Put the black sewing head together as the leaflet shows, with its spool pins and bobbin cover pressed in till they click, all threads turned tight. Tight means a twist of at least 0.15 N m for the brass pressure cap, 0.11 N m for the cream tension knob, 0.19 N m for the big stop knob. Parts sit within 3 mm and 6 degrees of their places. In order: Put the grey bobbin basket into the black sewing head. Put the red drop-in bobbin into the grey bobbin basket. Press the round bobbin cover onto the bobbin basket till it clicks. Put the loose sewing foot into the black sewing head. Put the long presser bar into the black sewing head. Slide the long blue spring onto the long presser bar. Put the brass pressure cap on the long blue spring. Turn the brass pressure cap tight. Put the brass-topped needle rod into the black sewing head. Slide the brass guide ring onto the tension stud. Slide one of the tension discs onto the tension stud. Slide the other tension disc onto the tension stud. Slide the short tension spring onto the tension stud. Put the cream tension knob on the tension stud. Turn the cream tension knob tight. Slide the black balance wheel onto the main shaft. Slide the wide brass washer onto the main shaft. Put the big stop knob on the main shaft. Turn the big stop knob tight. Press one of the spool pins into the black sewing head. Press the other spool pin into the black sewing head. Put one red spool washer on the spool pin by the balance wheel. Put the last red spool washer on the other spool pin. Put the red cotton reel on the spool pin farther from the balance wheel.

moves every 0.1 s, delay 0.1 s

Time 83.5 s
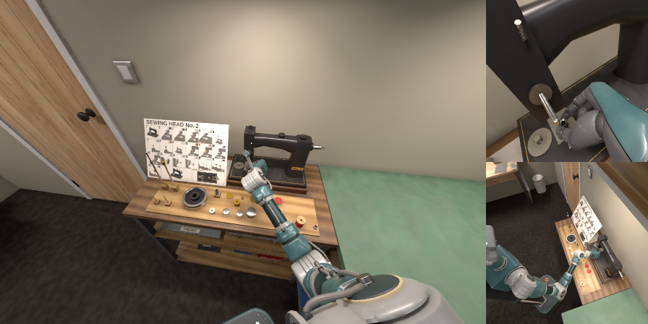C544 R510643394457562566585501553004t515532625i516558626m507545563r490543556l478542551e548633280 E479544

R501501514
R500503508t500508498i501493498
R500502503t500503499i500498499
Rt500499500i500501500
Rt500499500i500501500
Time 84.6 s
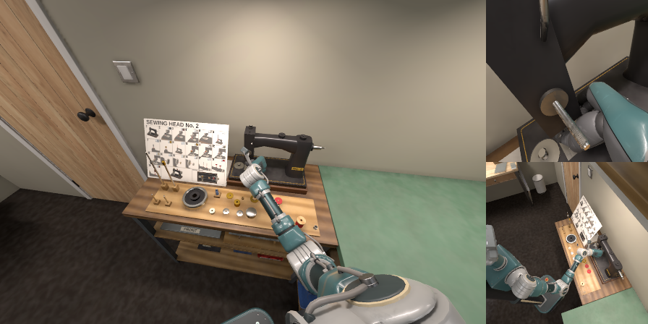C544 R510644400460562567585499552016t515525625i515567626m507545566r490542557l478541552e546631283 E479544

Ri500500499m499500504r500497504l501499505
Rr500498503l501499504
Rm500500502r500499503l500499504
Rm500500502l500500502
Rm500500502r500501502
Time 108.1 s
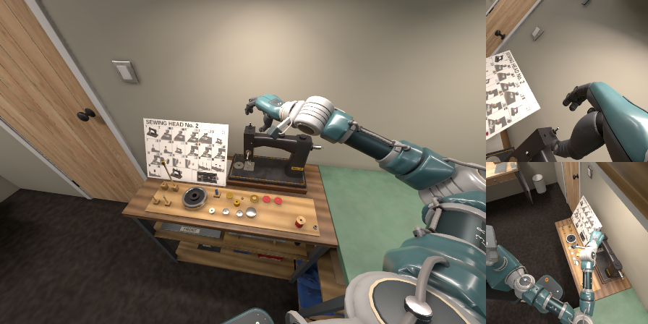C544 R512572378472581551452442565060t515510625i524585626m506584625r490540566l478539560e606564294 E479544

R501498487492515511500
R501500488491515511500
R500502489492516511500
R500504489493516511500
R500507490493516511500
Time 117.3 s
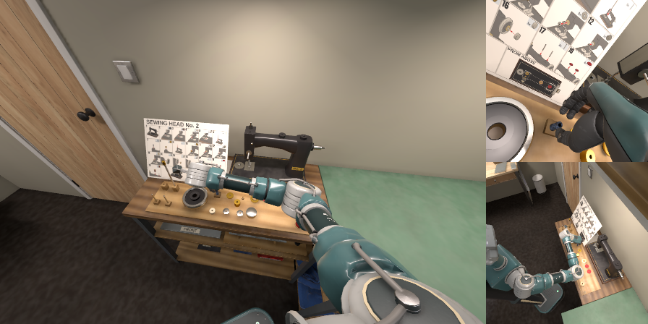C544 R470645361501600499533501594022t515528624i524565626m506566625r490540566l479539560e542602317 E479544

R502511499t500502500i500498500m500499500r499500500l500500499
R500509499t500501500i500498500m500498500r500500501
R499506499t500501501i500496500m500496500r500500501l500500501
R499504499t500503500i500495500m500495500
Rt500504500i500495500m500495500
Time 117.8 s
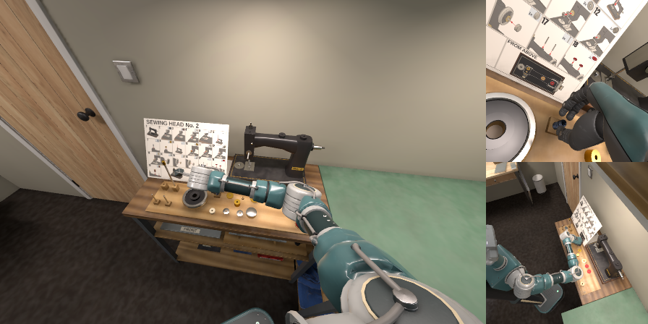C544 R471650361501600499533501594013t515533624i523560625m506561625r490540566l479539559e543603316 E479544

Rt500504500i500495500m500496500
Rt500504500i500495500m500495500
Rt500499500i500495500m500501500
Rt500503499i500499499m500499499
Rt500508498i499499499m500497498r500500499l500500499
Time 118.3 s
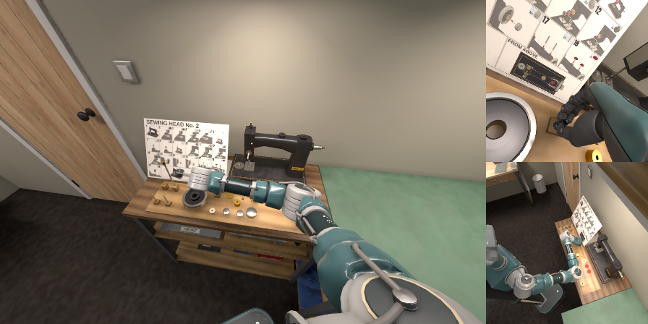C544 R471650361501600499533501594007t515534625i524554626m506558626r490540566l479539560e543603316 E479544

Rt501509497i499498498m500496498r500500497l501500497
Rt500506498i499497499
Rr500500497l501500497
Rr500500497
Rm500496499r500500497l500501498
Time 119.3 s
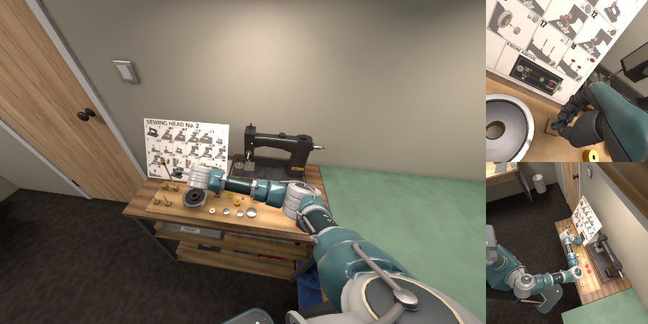C544 R471645361500600499533501594005t515536624i523554625m506558626r490540560l479540554e543601317 E479544

R507459513501496500500i500498499r500501499e508479512
R511455519500495500500e510476512
R512454521500494499500e510476511
R514453524500494499500e511475511
R515453524500493500500e512475510
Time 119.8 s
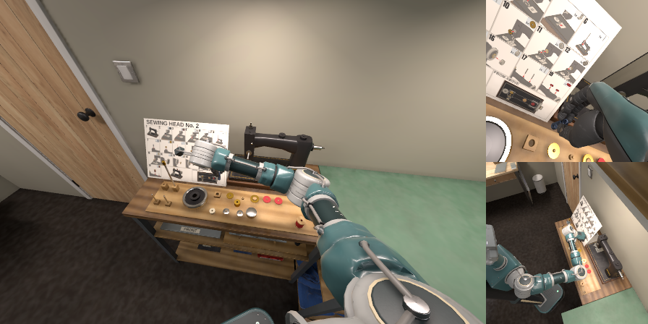C544 R475624370501600499525500597005t515536624i524554625m506558626r490541559l479541554e548590323 E479544

R517453525500492500500e514474508
R518453524501491500500
R520453523501490500500m500495498r499501499l500500499
R522454523500490500500
R524455523500489500500t500507499
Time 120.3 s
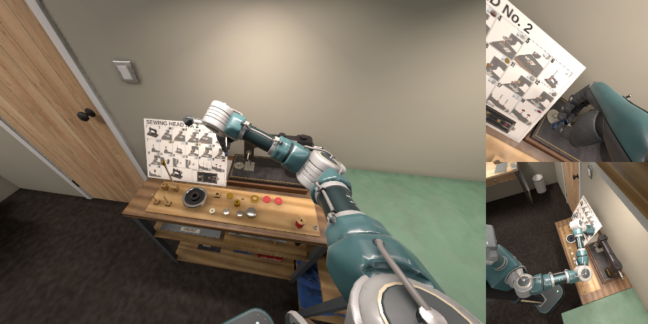C544 R485601383501600499510500599005t515536624i524554625m506557626r490542559l478541553e555577326 E479544

R525456522500488500500r500500499
R528457521501487500500t500507498
R529458521501486500500l500501499
R532461521500485500500t500507497m499495497
R531467519500485500500t500508497m499494497r500501499
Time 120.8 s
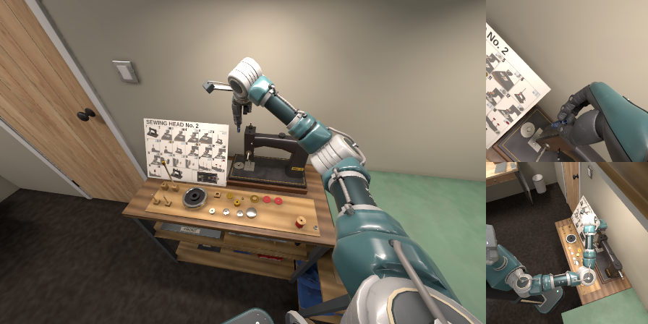C544 R499579395501600499487501599004t515536624i524554625m507558626r490542558l478541552e562566326 E479544

R525484514500489500500e511489498
R516501509500493500500r500501499l500500499e510497497
R507507504500496500500
hold
R499500498
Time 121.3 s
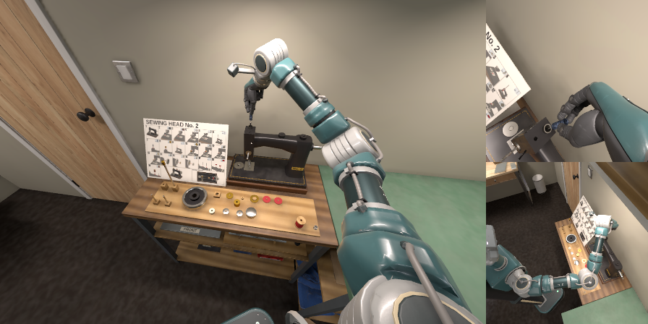C544 R508575402500600498472502596004t515537624i524554625m506557625r490543557l478542551e565564325 E479544

hold
hold
hold
R499501497502500499500
R498503496503500499500
R498504496504500499500
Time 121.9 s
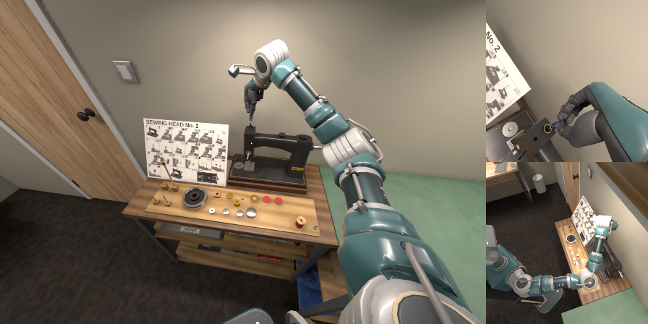C544 R508575401501600500472500596004t515537624i524554625m506557625r490543556l478542551e566565325 E479544

R498504497504500499500
R499506497
R499508498501500499500
R500510498
R499511498
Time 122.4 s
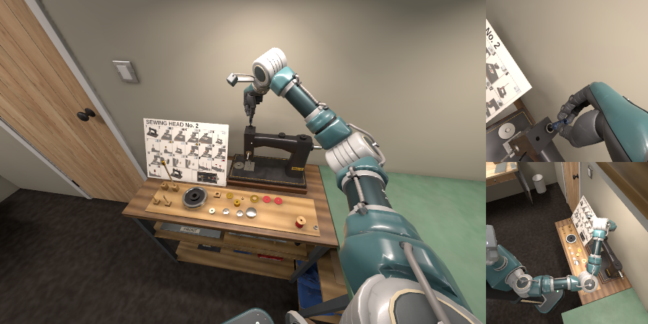C544 R508579401503600504472497596004t515537624i524554625m506557625r490543556l478542551e568567324 E479544

R499511498
R499511499t499507498r500500499
R500514499
R500516498t499505499m500496498
R499512498t500502499i500499500m500499499
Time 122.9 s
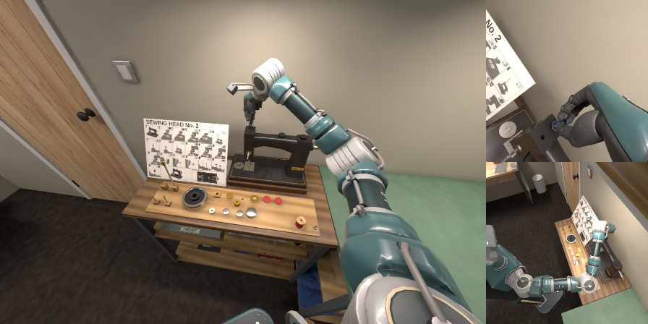C544 R508586401503600504472497596004t515536624i524553625m506557625r490543556l478542551e570571323 E479544

R499505498t500500499i500501500m500501500r500500501
Rt500499500i500502500m500501500
R499500498t500498500i500503500m500502500
Rt500498500i500503500m500502500
Rt500495500i500507500m500505500r500499501l500499501
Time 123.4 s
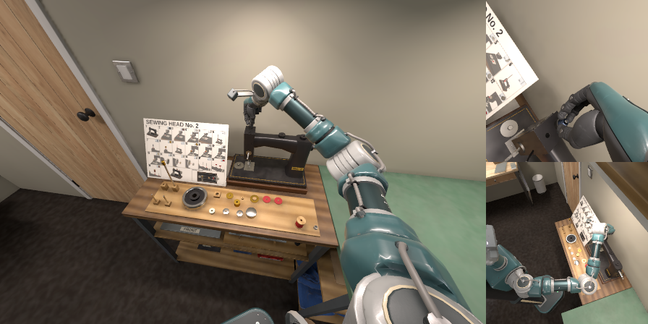C544 R508588401503600504472497596009t515534624i524556625m506560625r490543557l478542551e570571322 E479544

Rt500495500i500508500m500505500r500498504
Rr500500504l501498505
Rt500498500r500499503l501499503
Rr500500502l501498504
Rr500500502l501499503
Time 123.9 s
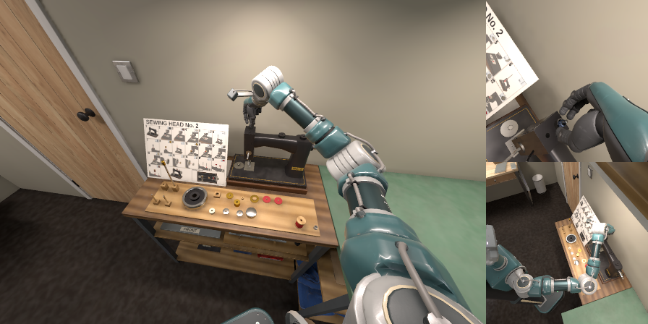C544 R508588401503600504472497596021t515529624i524564625m506565625r490541561l478539555e570571322 E479544

R499492499i500501500m501500500r500500502
R499480499t500498500i500502500m501501500r500500502
R499473494500496500500t500493500i500507500m500507500r500500502l500500502
R497474487498490501500t500492500i500507500m500508500
R497483481496485502500r500499501
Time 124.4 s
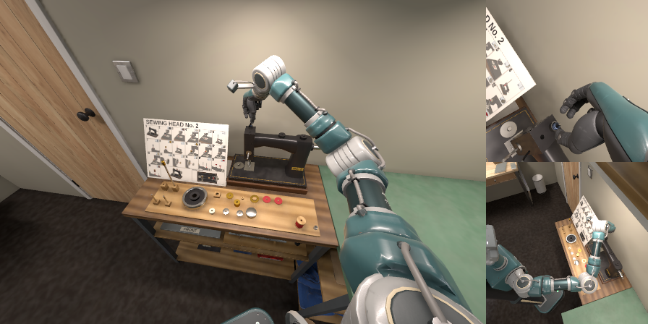C544 R508580399502600503467498594032t515523624i524570625m506571625r490542565l479538559e569568323 E479544

R496492478495483503500r500499501l500501501
R495503476495481503500
R494510475495481502500r500499501
R493516474496480502500
R493520473497480501500
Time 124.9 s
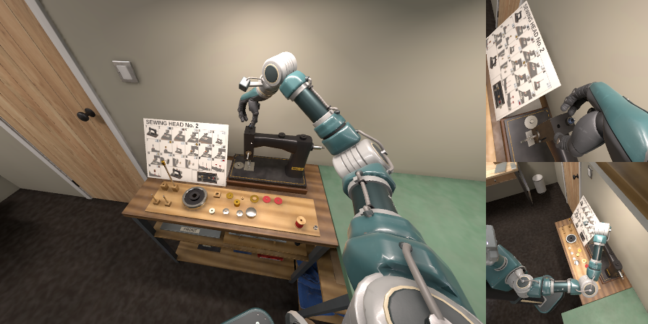C544 R505582387498600495438503578037t515521624i524572625m506573625r490540566l478539560e574571321 E479544

R493526472498480501500
R492531471498480501500e512514490
R491537471499480501500
R490540471500480500500
R490544470501480500500
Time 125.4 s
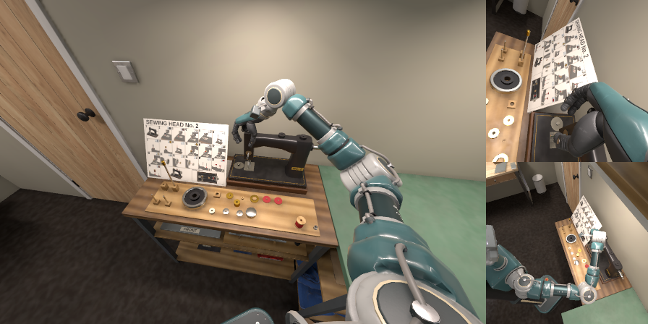C544 R501598373499600492414503551037t515521624i524572625m506573625r490540566l478539560e580579315 E479544

R490546470501480500500
R490549470502481500500
R490549471502482500500
R491550472502483500500
R491550473502483500500
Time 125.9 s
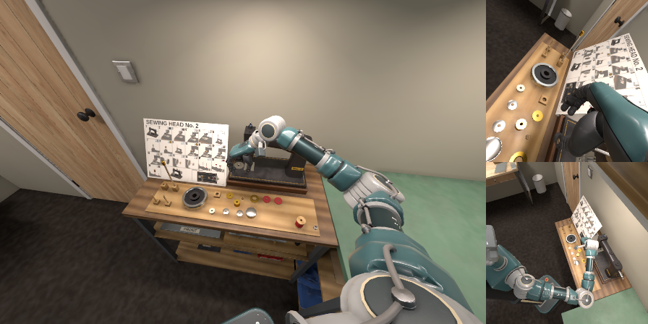C544 R496623359501600495402502520037t515521624i524572625m506573625r490540566l478539560e583589309 E479544

R491550475503485500500
R492549478503487500500
R494544483502490500500
R496536488501493500500e498510495
R498523494
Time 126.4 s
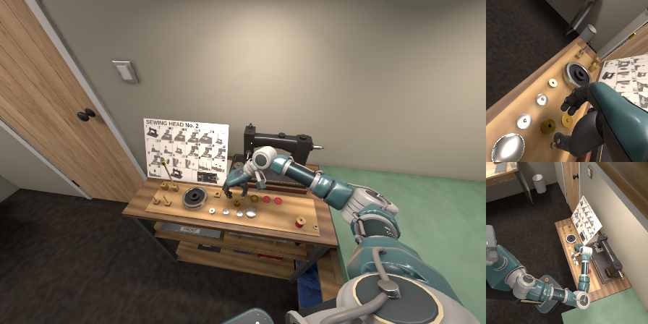C544 R493647349501600499400501499037t515521624i524572625m506573625r490540566l478539560e582598304 E479544

R499510497500499500500
hold
hold
R500500499i500501500
R501506499t500502500m500499500
R502512499t501508499i499497500m500496499r500500498l500500498
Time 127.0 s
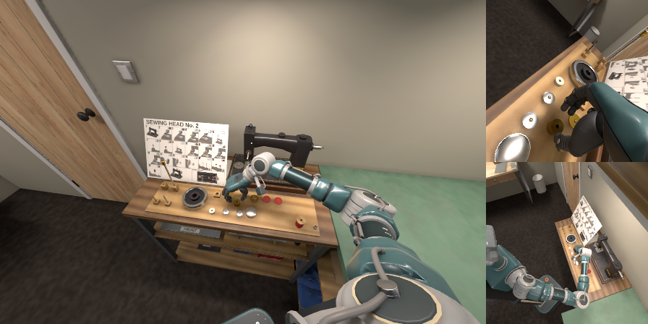C544 R493649348501600499400501498037t515521624i524573625m506573625r490540566l478539560e582598304 E479544

R501514499t500501500i500500501m500499500r500501500l501500500
R500511499501499500500t500506499i500497500m500496499r500501499l501500499
R500507499t499499501i500499501m500499501r500500501l500500501
R500504499t500502501i500495500m500496501
Rt500502501i500495500m500496501
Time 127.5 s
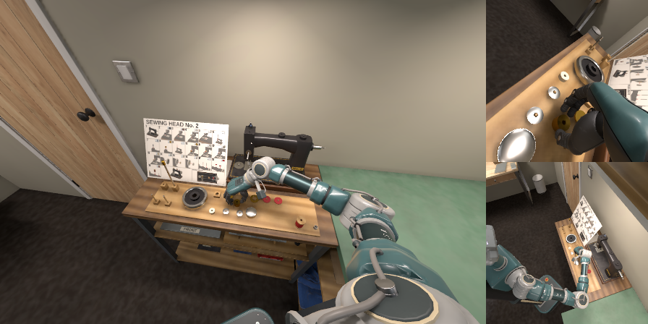C544 R494655348501600499400501497029t515526624i524570626m506569625r490540566l479539559e581600303 E479544

Rt500504500i500493500m500494500
Rt500505500i500494500m500494500
Rt500500499i500494500m500499500
Rt501508498i499497499m500497498r500500499l501500499
R499496499t501516495i499495497m499493496r500500497l501500497
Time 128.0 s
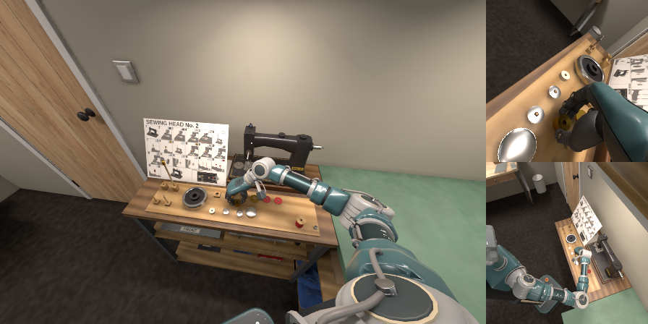C544 R494655348501600499400501497022t515526625i524563626m506564626r490540566l478539560e581600303 E479544

R499491499t502522493i498492496m499491496
R499482499i499491497r500500497l501500497
R499473501500498500500t502519494r500500497
R497461504500496501500i499490497r500500497l500500498
R495453507500493502500t501518494r500500497l500500498
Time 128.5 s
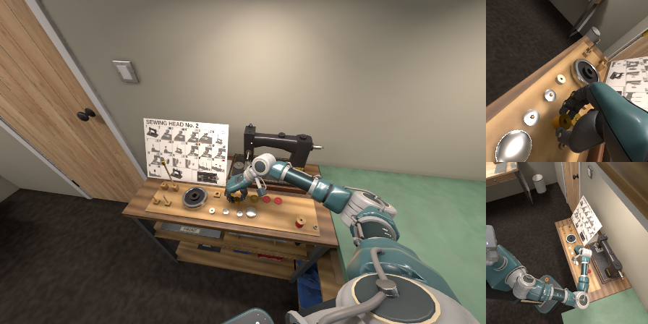C544 R493647349501600499400501495019t515529624i524564625m506563625r490540561l479539556e581597305 E479544

R493448510500491503500
R493446513500491503500r500501497l500501498
R495446517500492503500
R498446520500494502500
R502448524500496501500r499501499l500501498
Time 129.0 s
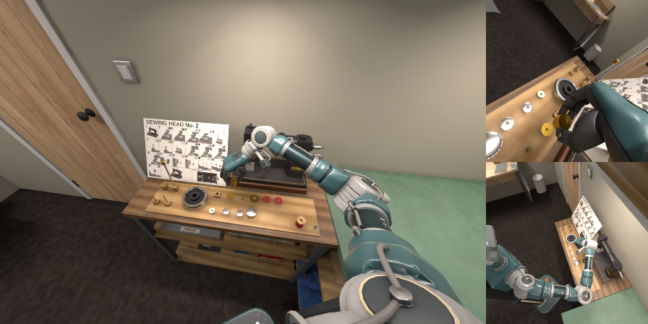C544 R491621357496600499402496482019t515530624i524564625m506563625r491541558l479540553e575589314 E479544

R505450527
R508453530500501500500
R510455533501504500500r500501499e486472516
R513458535501506499500
R516461537500507498500
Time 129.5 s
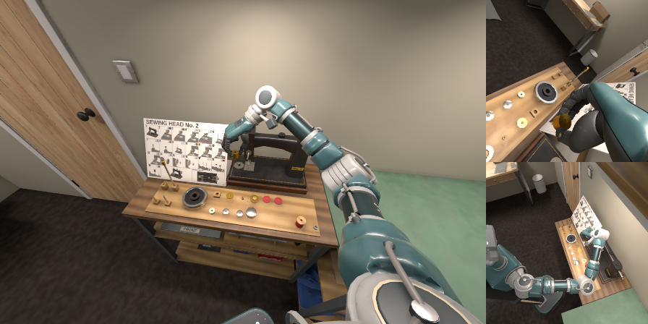C544 R495597373495600500402495483019t515530624i524564625m506563625r490542556l478541551e567576322 E479544

R517464539500509497500
R519466540500511497500
R520470540500511497500
R520476539500511497500
R515491530501509497500
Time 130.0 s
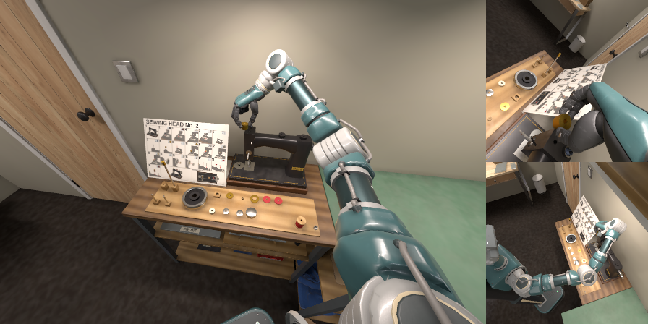C544 R504580393499600499400499499019t515530624i524564625m506563625r490542556l478541551e556559328 E479544

R510505519501506498500
R505508508
R501503502
R499500498
hold
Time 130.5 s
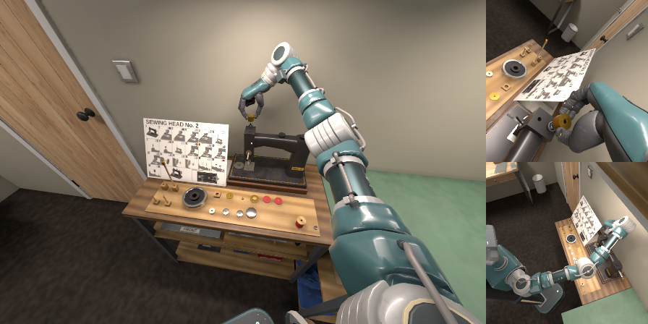C544 R508580401501600499400501506019t515530624i524564625m506563625r490542556l478541551e553556329 E479544

R500501497501500499500
R500505498502500498500
R499510497503500498500
R499512497504500498500
R499512497504500498500
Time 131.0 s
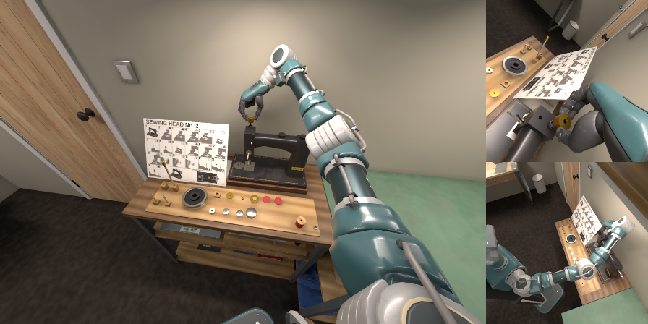C544 R508583401503600502400503506019t515530624i524564625m506563625r490542556l478541551e555560328 E479544

R500510497
R499508497
R499505498
R499505498500502500500
R499503498500512500500
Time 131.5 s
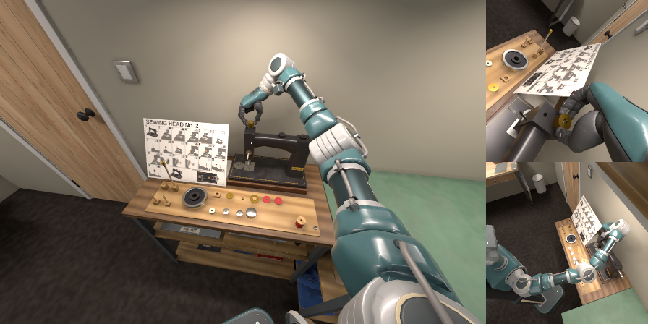C544 R508588401505600505400504506019t515530624i524564625m506563625r490542556l478541551e557563328 E479544

R499501498500524500500e520507494
R499500498500536500500
R499500498500545500500
R499500498500549501500
R499500498500550501500
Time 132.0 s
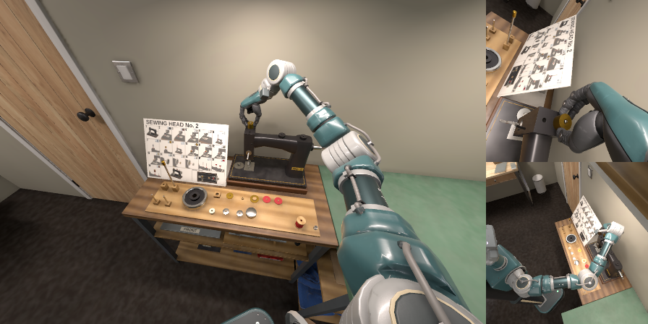C544 R508589401507600502419505558019t514529624i524563625m506564625r490542556l478541551e569567323 E479544

R499500499500550501500
R499500499500550501500
R499500499501550501500
R499500500501550501500
R500500500501550501500
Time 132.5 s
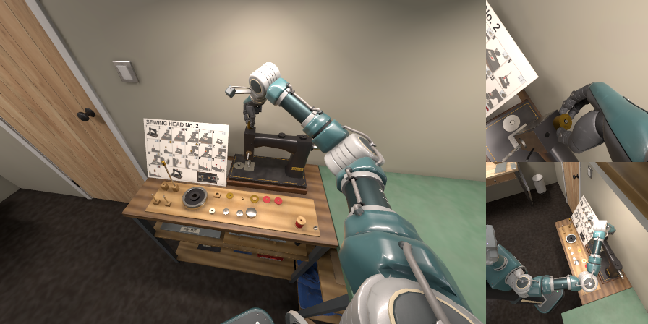C544 R508589401505600497493503600019t514530623i524563625m506564625r490542556l478541551e564567325 E479544

R500500500501549501500
R500500500501542501500e469492509
R500500499501533500500
R500500499500519500500
hold
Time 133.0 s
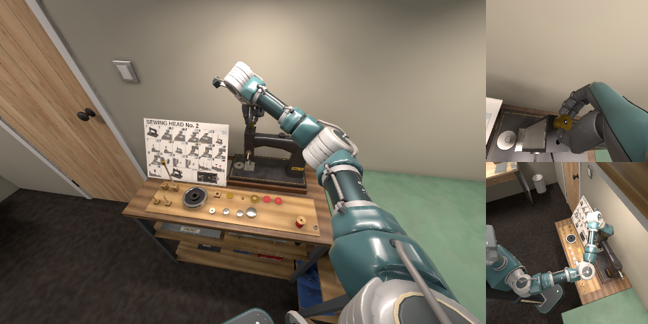C544 R509589401502600497560501580019t513529623i524563625m506564625r490542556l478541551e551565329 E479544

Rt504519495i498491497m501491497r500501499
R500500499500500500500
R499500499500501500500t503515496i498493498m500493498r500501500
R499500499501503500500t501505498i500498499m499498499r500499500
R499499498501503500500t500500499i500501500m499501500
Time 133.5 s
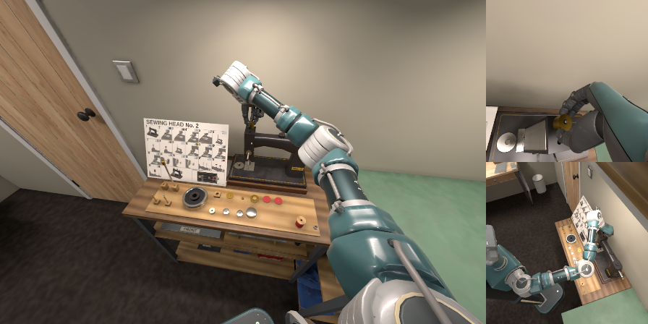C544 R509588402501600497563501578020t514528624i524563625m507563625r490543556l478541551e551564329 E479544

R499499498501492500500t500499500i500501500m499502500
R499499498501477500500t500499500i500502500m500502500
R500499497501462501500t500498500i500502500m500502500
R500499497500453501500t500497500i500504500m500503500
R500499497500449500500
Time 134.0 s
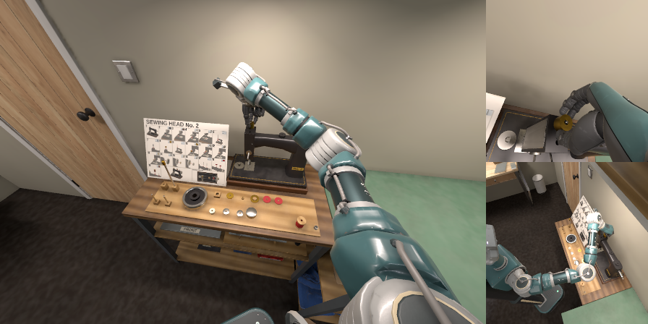C544 R509589401501600498532501595026t513525624i524565625m506567625r490542556l478541551e562567326 E479544

R499499498500448500500t501499500i500503500m500503500r500500503l500499502
R498498498500448501500r500499503l500498505e521500492
R499499498500448501500t501500501i500502501r500499507l500499504
R499498498500448501500
R500499498500448500500i500501500m501500500r500500503l501500502
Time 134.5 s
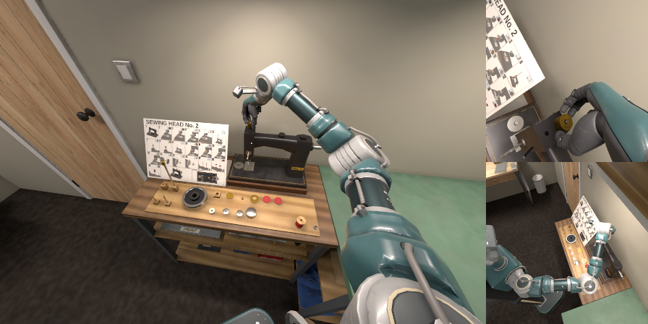C544 R508589401502600498444503583031t514524624i524570626m506570625r490541561l478540555e570568323 E479544

R499499499500448500500t501500500r500500502
R499500499500449500500t501504500i500496500m500497500r500500503l501499504
R499499498500455501500t501506500i500495500m500495500
R499499497500465501500i500495500m500495500l500500502
R500499497501480500500t500500499i500494500m500495500
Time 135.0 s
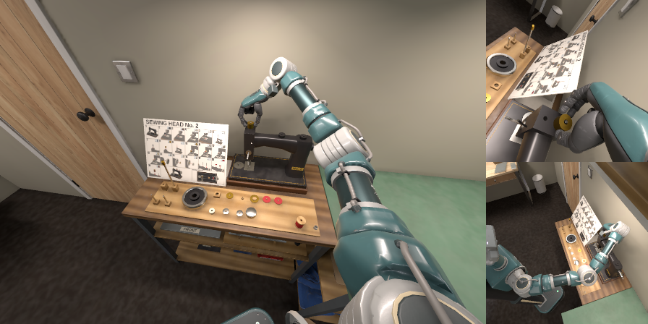C544 R508589401501600498401502513025t515526625i524566625m506566625r490541566l479539559e555562328 E479544

R499499497501492499500t499500499i500495500m500495500
Ri500495500m500499500
R500500498500502499500t499500500i500494500
R501500498500512500500t500502500i499499500m500498499
R500499498500525500500t500510498i499496498m500494498r500500499l500500499
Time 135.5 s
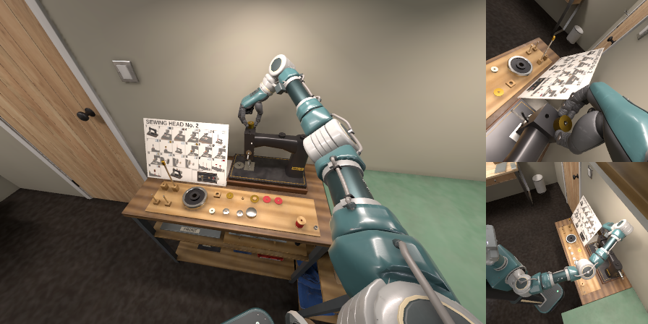C544 R508589400502600498400502503023t515525624i525560626m506564626r490541566l479539559e555562328 E479544

R501499499500538500500t501517496i498494497m500492497r500500497l500500497
R500499499501546500500t502517496i498492497m499491497l501500497e535512488
R500499498501550500500t503518495i498491497m499489496r500500497
R500499498501551500500t502519494i498489496m499488495r500500497l501501498
R500499499500551500500l500500498
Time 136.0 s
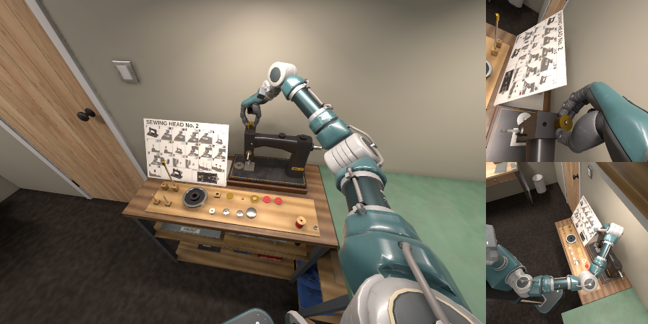C544 R508589401502600498427502569019t515528624i524561626m506563626r490541563l479539556e571568322 E479544

R500499499500551500500r500500497l500500498
R500499499500551500500l500500498
R500499499501551500500r500500497l500501498
R500499499500552499500
R501498499500551499500t502513496i499491497m500491496e464494512
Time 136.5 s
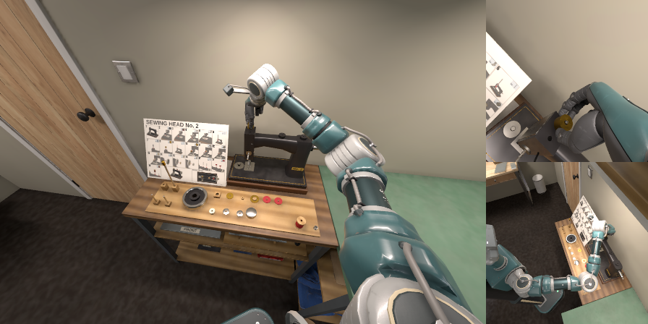C544 R508589401500600499508501600019t515528624i524561625m506563625r491540558l479540553e564567325 E479544

R500498498500544499500t500505499i500497499m500497499r500500501
R500498498500532499500t499500500i500501500m500501500l500499501
R500498498500507499500t500499500i499502500m500502500
R500499498500483500500t500499500i499502500m500502500
R500499497500464500500t500498500i500502500m500502500e531502492
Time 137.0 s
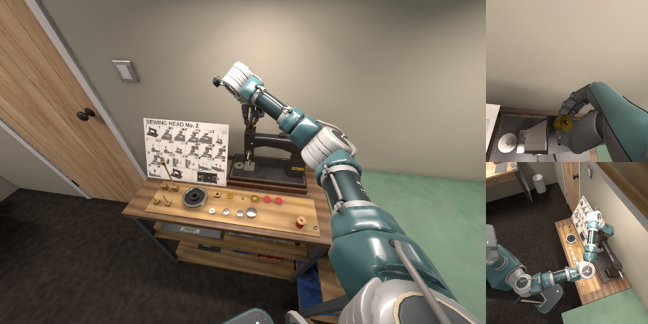C544 R509589401501600499553501585023t515526624i524563626m506565626r491540559l479539553e557566327 E479544

R500500497500454500500t500495500i500506500m500505500r500500501l500500501
R499499498500449500500t500496500i500508500r500500503l500500503
R498499498500448500500t500499500r500500504l500500504
R497499498500449500500i500502500r500500504
R498499498500449501500i500499500r499500503l501499502
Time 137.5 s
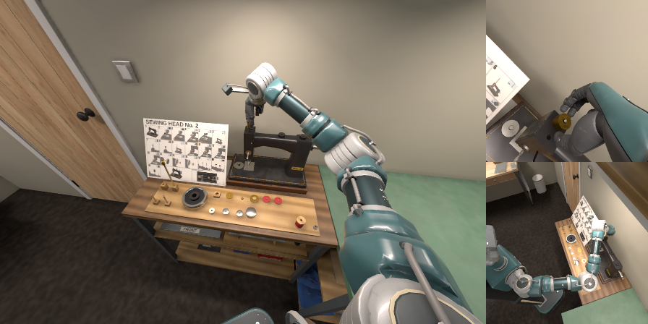C544 R508589401502600498475502597034t515522624i524572626m506570626r491540563l478539557e570567323 E479544

R499499498500449501500l500500502
R500499498500449501500r500500502l500500502
R499499498500449500500
R499499499500450500500t500502500i500496500m501497500r500500501
R499499498501457500500t500505500i500494500m501494500
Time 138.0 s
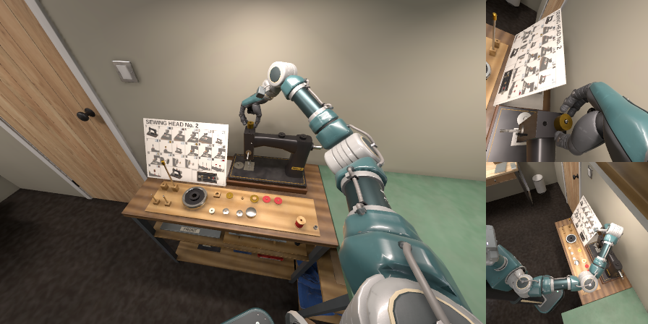C544 R508589401502600498409503541032t515523624i524570626m506570626r490540566l478539560e562565326 E479544

R499499498501466501500i500494500
R500499497501480500500t500499500i500494499m500494499
Ri500494500m500494500
R500500497500499499500i500494500m500499500
R500500498500502500500t500501500i500499500m500499500
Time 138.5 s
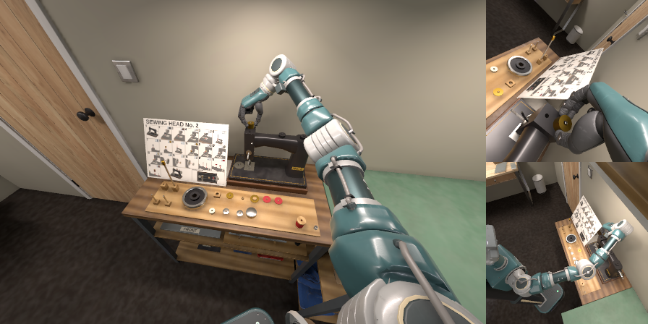C544 R508589400501600499400501501023t515524624i524561626m507563626r490540566l478539560e553560329 E479544

R501500498500512500500t501509498i499497498m499496497r500500499l501500499
R501500498500525500500t501517496i498494497m499492496r500500497l501500497e527513493
R501499498500538499500t501515497
R500499498500546500500t501515496i499492497m500491497r500500497l501500497
R499499498501550500500t502516496i499490497m500490496r500500497l501501497
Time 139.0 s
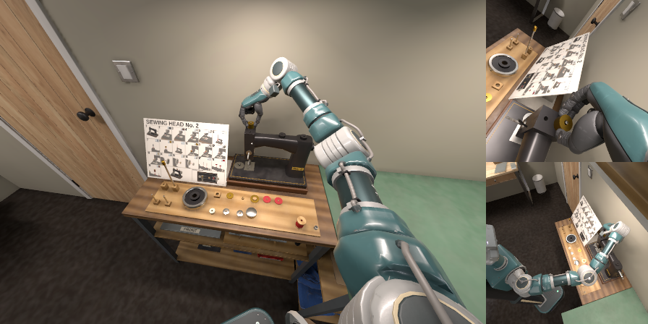C544 R508589400502600498408503539020t515528624i524561625m506563625r490540563l479539557e566566324 E479544

R499499499501551500500t502518495m500489496
R499498499501551500500t503517495m499488495r500500497l500500498
R500499498501552500500l500500498
R500499499501552500500i497490496r500501497l500500498e491495504
R500499499500552500500
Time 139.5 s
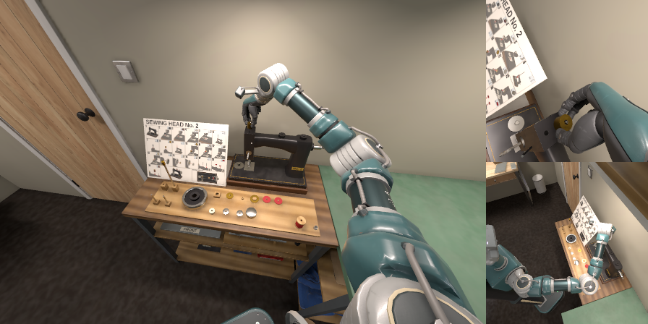C544 R508589401501600498473502596019t515528624i525561625m506563625r490540559l479540553e569567323 E479544

R500498499500551500500r500501498l500501498
R500499499500550500500t501513497i499492498m500491497l500501499
R500498498501544499500t500505499i500497499m500497499r500500501l500500501
R500498498501532499500t499500500i500501500m500501500
R500499498500507499500t500499500i500502500m500502500
